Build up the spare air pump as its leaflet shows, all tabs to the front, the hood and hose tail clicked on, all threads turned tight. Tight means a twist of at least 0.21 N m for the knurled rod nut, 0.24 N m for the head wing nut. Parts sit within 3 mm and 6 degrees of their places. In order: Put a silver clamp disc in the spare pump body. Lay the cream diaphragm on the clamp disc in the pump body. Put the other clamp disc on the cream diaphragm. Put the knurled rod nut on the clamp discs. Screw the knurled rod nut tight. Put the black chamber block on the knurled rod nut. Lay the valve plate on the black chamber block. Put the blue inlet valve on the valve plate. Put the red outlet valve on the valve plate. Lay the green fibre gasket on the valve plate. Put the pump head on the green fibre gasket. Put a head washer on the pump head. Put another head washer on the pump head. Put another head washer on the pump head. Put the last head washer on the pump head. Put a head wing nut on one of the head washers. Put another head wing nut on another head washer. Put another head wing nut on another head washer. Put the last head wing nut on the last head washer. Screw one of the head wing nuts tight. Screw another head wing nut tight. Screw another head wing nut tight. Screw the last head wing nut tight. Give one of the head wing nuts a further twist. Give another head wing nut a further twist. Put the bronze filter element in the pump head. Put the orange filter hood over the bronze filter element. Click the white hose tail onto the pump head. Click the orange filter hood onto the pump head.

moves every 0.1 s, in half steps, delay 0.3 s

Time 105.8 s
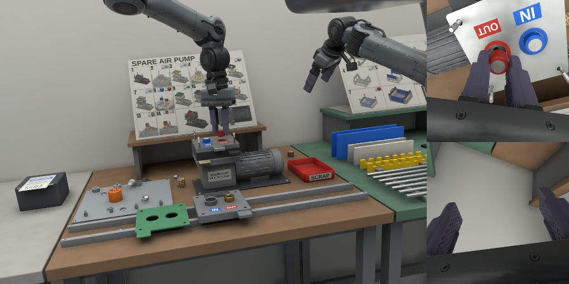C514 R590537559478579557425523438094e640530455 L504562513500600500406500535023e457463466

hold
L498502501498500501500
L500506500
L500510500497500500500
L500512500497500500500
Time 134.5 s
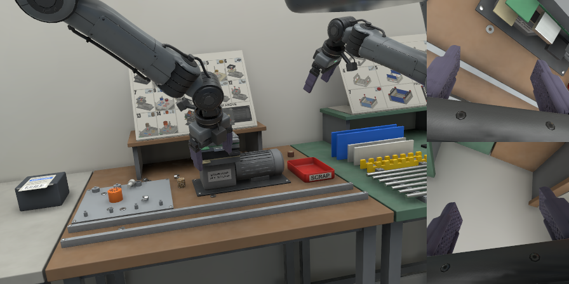C514 R590537559478579557425523438094e640530455 L497572477500587549585475546086e437469408

L494550539511536522500e518538530
L497532524506522513500e511522522
L499514511
L501502504501502502500
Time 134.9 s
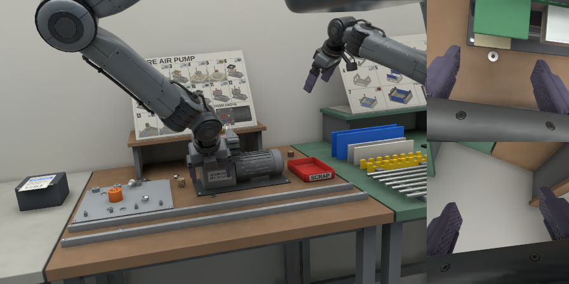C514 R590537560478579557425523438094e640530455 L494588488500582558600496506086e442481413

hold
hold
L500516506500500500460
L501532510500500500460
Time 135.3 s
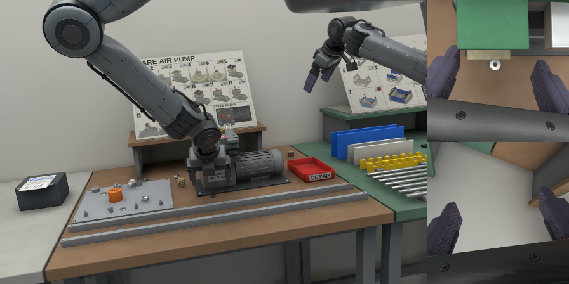C514 R589537559478579557425523438094e640530455 L494591490501581559600500499086e443484416

L503542513499500498460
L502544512499500498460
L501532510500500500464
L500518506
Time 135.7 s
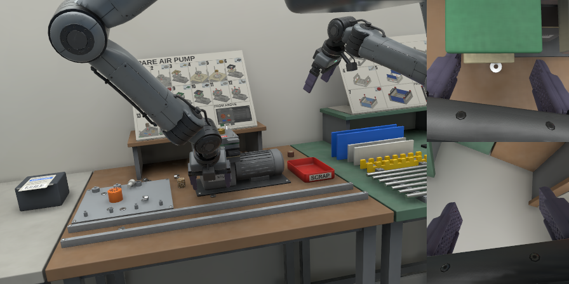C514 R589537559478579557425523438094e640530455 L494595491501581559600500499077e444486418

L500508503
L498504501
hold
hold
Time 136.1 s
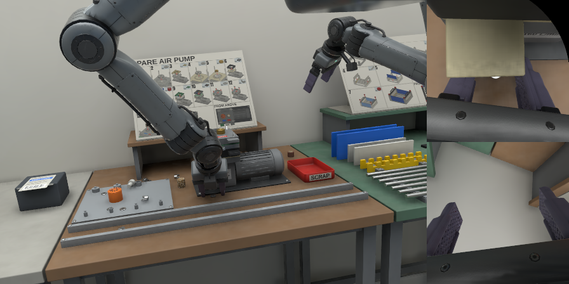C514 R590537559478579557425523438094e640530455 L494601493501581559600499499046e447491421

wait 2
L507500499
L506494498
L503482495
L498472491
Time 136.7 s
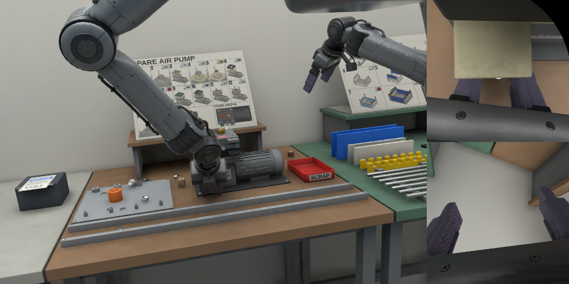C514 R589537559478579557425523438094e640530455 L494601493500581559600500499034e447491421

L498466488
L500464487
L499470490
L499480496
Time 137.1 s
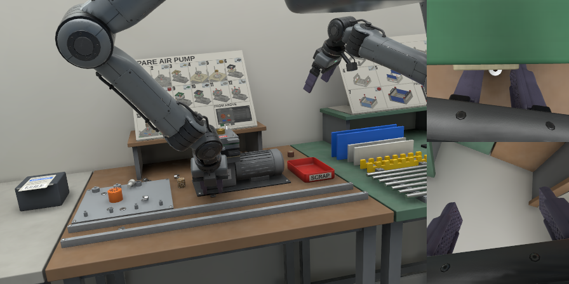C514 R589537559478579557425523438094e640530455 L494598492501581559600499499033e446489419

L502490499
hold
hold
hold
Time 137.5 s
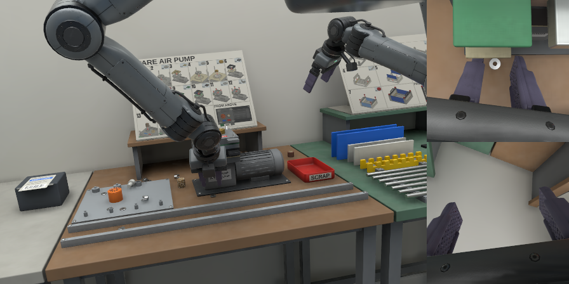C514 R589537559478579557425523438094e640530455 L494591490501581559600499499033e443485415

L498516504500496500500
L498532510500490500500e515522524
L500542513500488500500
L500544513500490500500
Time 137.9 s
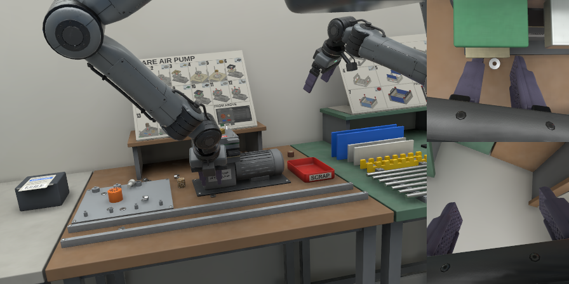C514 R589537559478579557425523438094e640530455 L494591489501581559600499499033e443485415

L499534508
L498518507
L498508504
hold
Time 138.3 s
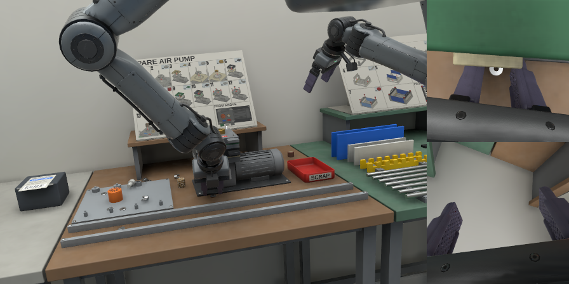C514 R590537559478579557425523438094e640530455 L494601492496581559600499507033e447491420

hold
L498502501500500500500
L500496500
L499484496
L501472492
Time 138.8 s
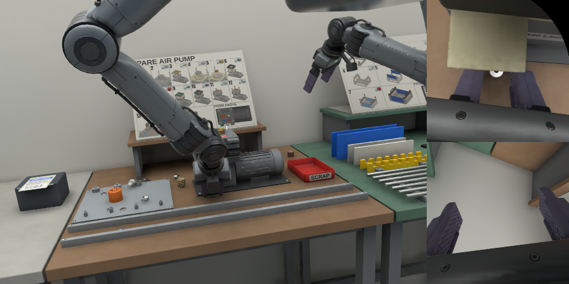C514 R589537559478579557425523438094e640530455 L494601492496581559600500507033e448492421

L500466487
L501464489
L501470492
L500480494
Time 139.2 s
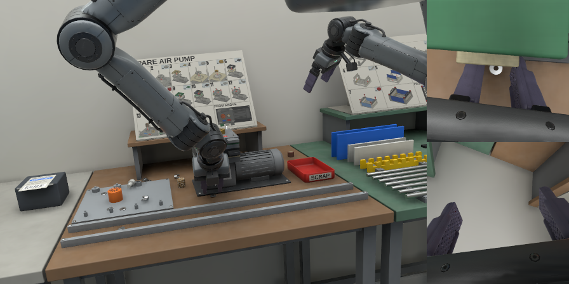C514 R589537559478579557425523438094e640530455 L494597491496581559600500507033e447490419

hold
L502498499
hold
hold
